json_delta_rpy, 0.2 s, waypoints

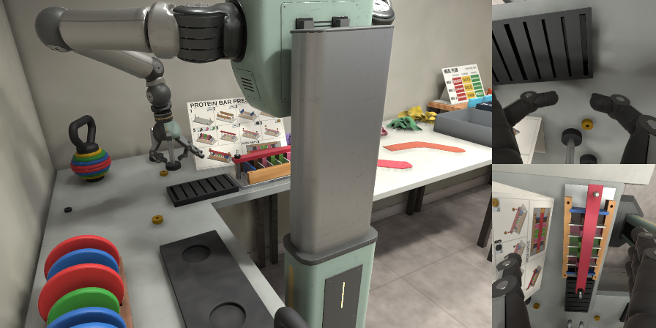R 422 -209 261, 0 0 -100, -99 -15 0, 126, tips 0 -76 145, 23 74 147, 0 74 147, -23 74 147. L 406 270 126, -2 -6 -100, 19 98 -6, 34, tips 0 27 129, 23 -100 131, 0 -25 131, -23 -99 132. Base. Camera -649 457 548, 84 -37 -39, -42 -91 -4

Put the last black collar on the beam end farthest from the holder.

{"right": {"position": {"x": 0.0, "y": 0.1, "z": -0.4}, "rotation": {"roll": -0.1, "pitch": 0.0, "yaw": -0.1}, "thumb": {"thumb_x": 0.0, "thumb_y": 0.7, "thumb_z": 0.1}, "index": {"index_x": 0.0, "index_y": -0.6, "index_z": 0.3}, "middle": {"middle_x": 0.0, "middle_y": -0.9, "middle_z": 0.2}, "ring": {"ring_x": 0.0, "ring_y": -0.4, "ring_z": 0.2}}, "left": {"position": {"x": 8.8, "y": 52.3, "z": -7.4}, "rotation": {"roll": 0.4, "pitch": -0.2, "yaw": 8.5}, "grip": 0.28, "thumb": {"thumb_x": 0.0, "thumb_y": 0.1, "thumb_z": -0.2}, "index": {"index_x": 0.0, "index_y": -2.8, "index_z": -2.7}, "middle": {"middle_x": 0.0, "middle_y": -0.7, "middle_z": -0.1}, "ring": {"ring_x": 0.0, "ring_y": -4.0, "ring_z": -3.7}}, "base": {"forward": -0.3, "left": -0.1, "turn_left": 0.0}}
